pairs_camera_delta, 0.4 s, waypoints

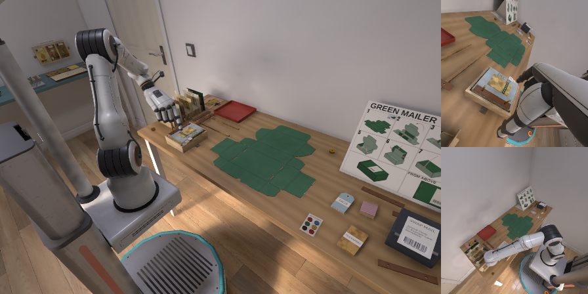R -257 -126 1249, 11 79 61, 71 36 -60, 99, tips 21 -15 175, 21 148 176, 9 62 106, -14 57 94, -31 56 85. Base. Camera 749, -10 -79 -60

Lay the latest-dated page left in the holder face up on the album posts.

position x=-3 y=-12 z=-1 rotation rx=-0.7 ry=-4.7 rz=-3.6 grip=-24 thumb thumb_x=+0 thumb_y=+17 thumb_z=+1 index index_x=+0 index_y=-19 index_z=+2 middle middle_x=+0 middle_y=+0 middle_z=+0 ring ring_x=+0 ring_y=+0 ring_z=+0 little little_x=+1 little_y=+0 little_z=-1
